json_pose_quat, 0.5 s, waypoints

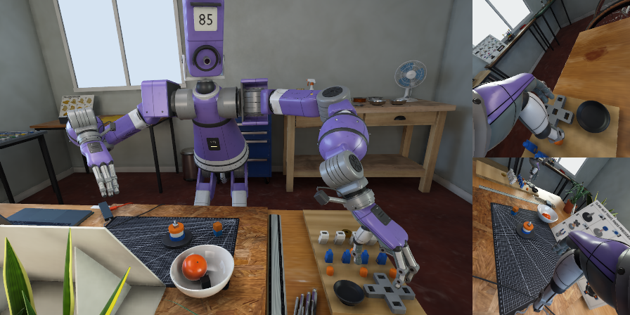R 416 -258 171, 0 -1 -100, 70 71 -1, 96, tips 15 -12 123, 21 106 124, 4 106 125, -13 107 122. L 623 458 74, -1 1 -100, -67 -74 0, 65, tips 15 -7 124, 24 -87 126, 6 -86 125, -10 -40 66. Base. Camera 1081 223 479, -94 -11 -32, -11 99 -4
{"right": {"position": [0.416, -0.258, 0.171], "rotation": [0.001, 0.380, 0.925, -0.003], "gripper": 0.096, "thumb": [0.015, -0.012, 0.123], "index": [0.021, 0.106, 0.124], "middle": [0.004, 0.106, 0.125], "ring": [-0.013, 0.107, 0.122]}, "left": {"position": [0.623, 0.458, 0.074], "rotation": [0.002, -0.933, 0.360, 0.005], "gripper": 0.065, "thumb": [0.015, -0.007, 0.124], "index": [0.024, -0.087, 0.126], "middle": [0.006, -0.086, 0.125], "ring": [-0.010, -0.040, 0.066]}, "base": [0.000, 0.000, 0.000]}

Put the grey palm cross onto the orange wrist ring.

{"left": {"position": [0.633, 0.490, 0.066], "rotation": [0.003, -0.927, 0.375, -0.001], "middle": [0.006, -0.087, 0.125]}}
